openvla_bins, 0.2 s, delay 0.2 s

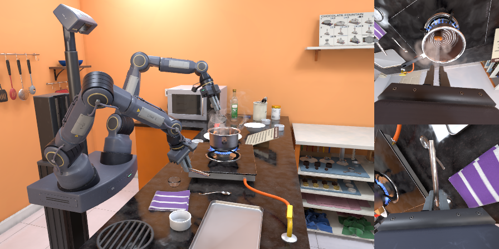R 1 184 1168, 29 80 52, -58 58 -57, 12. L 155 -84 1405, 37 93 -7, 63 -20 75, 11. Base. Camera 1430, -1 -97 -24

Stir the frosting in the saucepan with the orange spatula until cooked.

128 128 128 128 128 128 0 128 128 128 128 128 128 0 128 128 128
